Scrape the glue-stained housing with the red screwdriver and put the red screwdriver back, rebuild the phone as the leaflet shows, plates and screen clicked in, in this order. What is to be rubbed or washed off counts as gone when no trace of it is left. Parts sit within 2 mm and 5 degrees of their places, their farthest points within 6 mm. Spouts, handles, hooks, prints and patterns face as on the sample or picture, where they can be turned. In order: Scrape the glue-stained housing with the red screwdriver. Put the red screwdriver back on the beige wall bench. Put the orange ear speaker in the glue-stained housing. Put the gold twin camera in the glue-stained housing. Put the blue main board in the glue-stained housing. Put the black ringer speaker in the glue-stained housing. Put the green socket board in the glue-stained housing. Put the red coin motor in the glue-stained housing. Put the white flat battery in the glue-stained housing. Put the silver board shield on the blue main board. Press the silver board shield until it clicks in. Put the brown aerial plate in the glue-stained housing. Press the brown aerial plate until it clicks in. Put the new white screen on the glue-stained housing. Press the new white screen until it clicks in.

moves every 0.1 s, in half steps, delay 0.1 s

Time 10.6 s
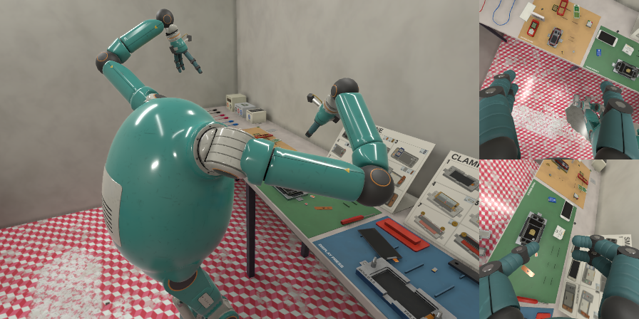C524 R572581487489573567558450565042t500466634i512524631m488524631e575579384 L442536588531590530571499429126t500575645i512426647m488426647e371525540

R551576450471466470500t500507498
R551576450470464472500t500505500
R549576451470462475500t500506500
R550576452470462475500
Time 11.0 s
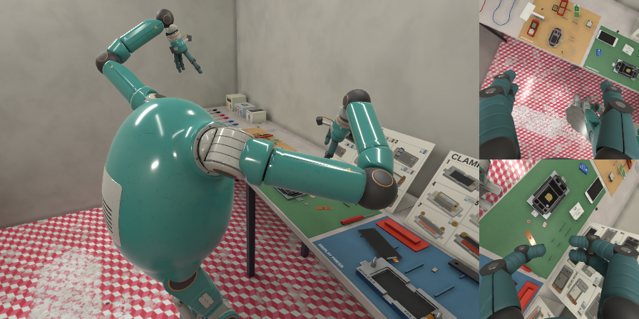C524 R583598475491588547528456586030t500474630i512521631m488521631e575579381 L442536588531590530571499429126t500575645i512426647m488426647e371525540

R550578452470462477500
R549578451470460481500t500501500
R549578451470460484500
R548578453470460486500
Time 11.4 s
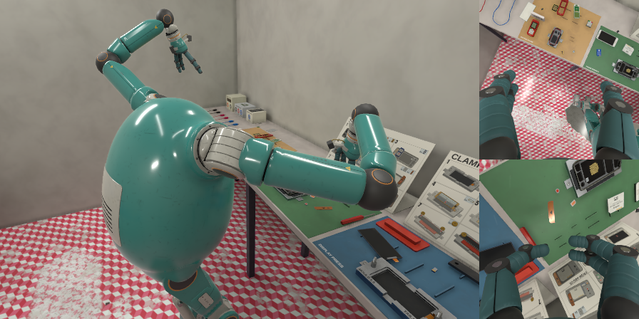C524 R596618463496598521491478597026t500478629i512521631m488521631e575579382 L442536588531590530571499429126t500575645i512426647m488426647e371525540

R542584459472464489500
R536588464476468492500
R523586475484478495500
R512576487491488496500
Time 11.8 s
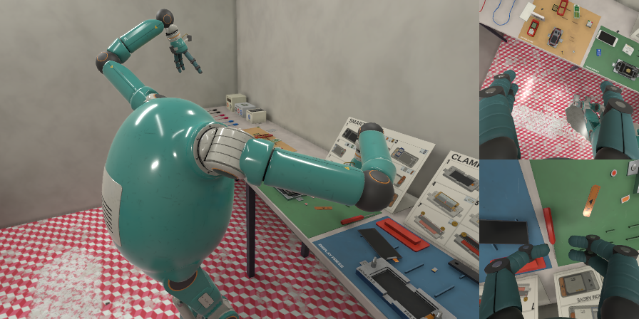C524 R603634455498600504469495595026t500478629i512521631m488521631e574584385 L443536588531590530571499429126t500575645i512426647m488426647e371525540

R504558494
R502534499
R500516500500500500500
hold
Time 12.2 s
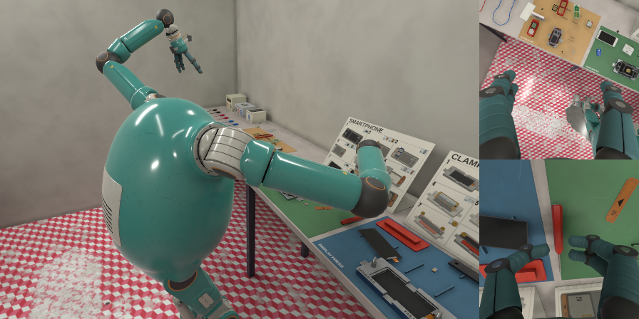C524 R604645454500600502466498594026t500478629i512521631m488521631e573587385 L442536588531590530571499429126t500575645i512426647m488426647e371525540

R500500500
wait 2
R503504501
R506510504
R512522505500502500500
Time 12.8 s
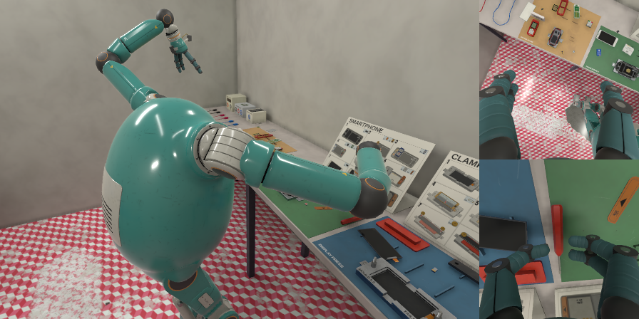C524 R605646454500600501466498594026t500478629i512521631m488521631e573588386 L442536588531590530571499429126t500575645i512426647m488426647e371525540

R516530505
R513536504
R508536503
R503526501
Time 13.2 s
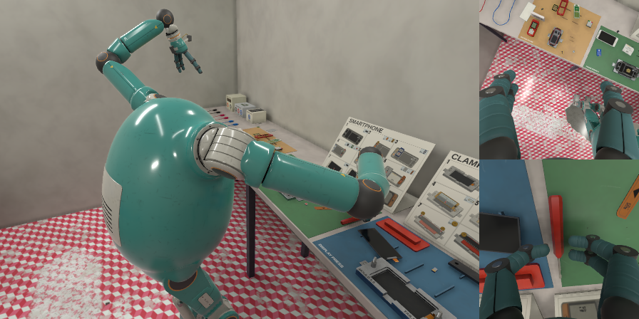C524 R607652455499600501467499594026t500478629i512521631m488521631e573591389 L443536588531590530571499429126t500575645i512426647m488426647e371525540

R500516500
R500508500
hold
hold
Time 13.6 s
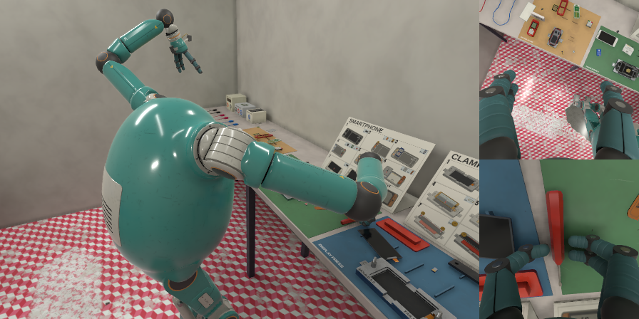C524 R608655455500600502467498594025t500478629i512520630m488520630e572592389 L442536588531590530571499429126t500575645i512426647m488426647e371525540

Ri500501500
Rt500504500i500496500m500496500
Rt500505500
Ri500496501m500496501
Rt500504500i500496501m500496501
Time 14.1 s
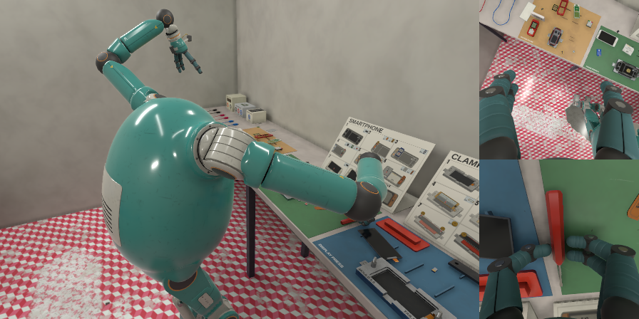C524 R608655455500600502467498594018t500482629i512517630m488517630e572592389 L442536588531590530571499429126t500575645i512426647m488426647e371525540

Ri500496501m500496501
Rt500498500i500495500m500500501
Rt500500498i500499499m500499499
Rt500503497i500498498m500498498
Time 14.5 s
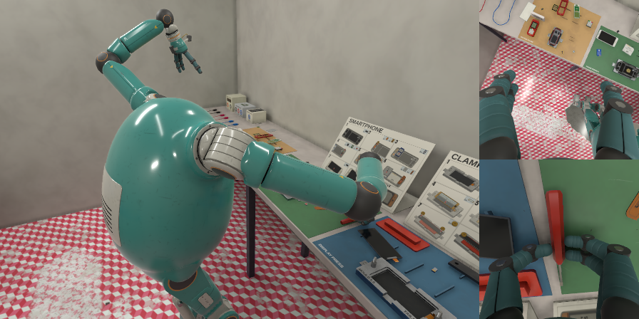C524 R608655455500600502467498594016t500481630i512514631m488515631e572592389 L442536588531590530571499429126t500575645i512426647m488426647e371525540

Rt500506497i500498498m500496498
hold
Rt500505498i500496499m500496499
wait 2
R500490500t500505498
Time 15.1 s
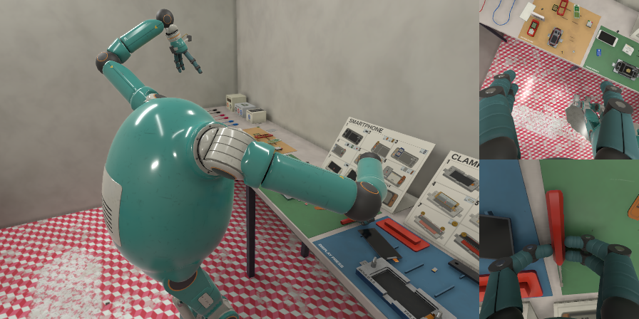C524 R608655455500600502467498594014t500483629i512514630m488515630e572592389 L442536588531590530571499429126t500575645i512426647m488426647e371525540

R500476500
R503450501
R502428499
R500410500
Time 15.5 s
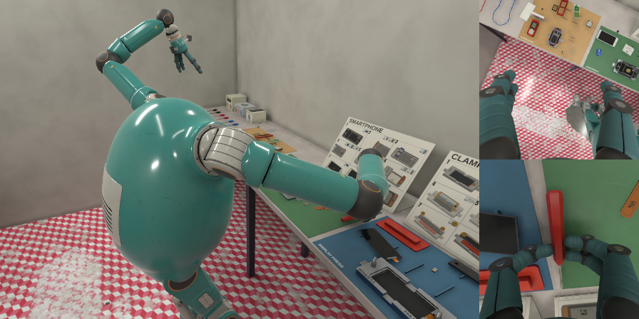C524 R608648455500600502467498594014t500484629i512514630m488515630e574588388 L443536588531590530571499429126t500575645i512426647m488426647e371525540

R499400503501502502500
R492398511506508504500
R484406517513514507500
R468426530523526515500e502480486
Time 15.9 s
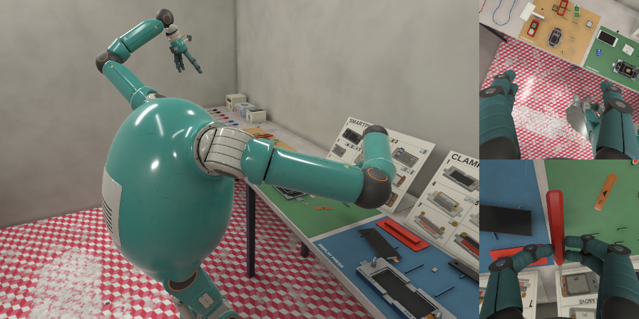C524 R606627456498600505471495596014t500484629i512514630m488515630e576580387 L442536588531590530571499429126t500575645i512426647m488426647e371525540

R455454540532538524500
R450480548537542529500
R449496550537542533500
R446502549536540536500
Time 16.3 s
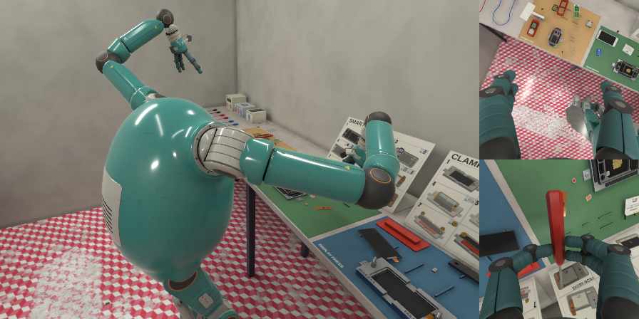C524 R597618466486594531500469595014t500484629i512514630m488515630e574583382 L442536588531590530571499429126t500575645i512426647m488426647e371525540

R446504549535538538500
R446502549532536542500
R449504550531534545500
R447504551530532546500
